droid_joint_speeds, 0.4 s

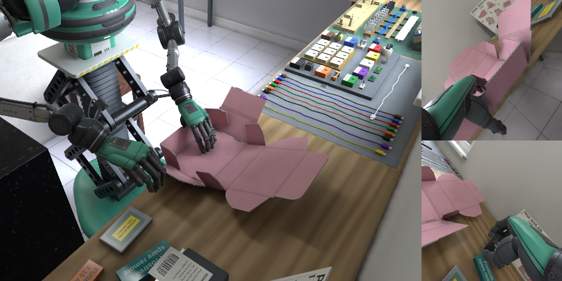R joints 26 79 -36 114 57 -28 14, 519 -294 927, 32 5 -95, 85 43 31, 32, tips 15 23 124, 21 70 126, 4 71 125, -13 71 121, -28 73 109. L joints 5 23 -45 113 -14 -55 36, 412 15 764, 23 -3 -97, -91 35 -23, 93, tips 15 7 124, 21 -101 126, 4 -100 125, -12 -101 121, -28 -100 105. Torso joints 278. Base. Camera 942 -649 1535, -43 61 -67, 81 59 2

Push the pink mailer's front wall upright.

[0.54, -0.48, -0.33, -0.33, 0.91, -0.39, -1.32, 0.66, 0.000, 0.000, 0.000, 0.000, 0.000, 0.000, 0.000, 0.000, 0.000, 0.000, 0.000, 0.000, 0.000, 0.000, 0.000, 0.00, 0.00, 0.00, 0.00, 0.00, 0.00, 0.00, 0.18, 0.000, 0.000, 0.000, 0.000, 0.002, -0.001, 0.000, 0.000, 0.000, 0.000, 0.000, 0.000, 0.000, 0.000, 0.000, -0.001, 0.000, 0.000, 0.000]
